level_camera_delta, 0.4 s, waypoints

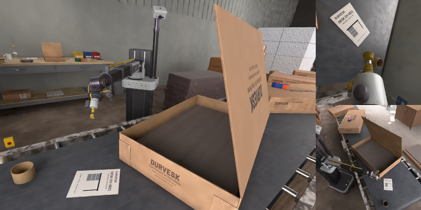R -294 379 724, 5 71 -70, -25 -67 -70, 40. Camera 1379, 3 37 93, 100 -7 0

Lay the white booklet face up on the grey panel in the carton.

R525614395505504511500
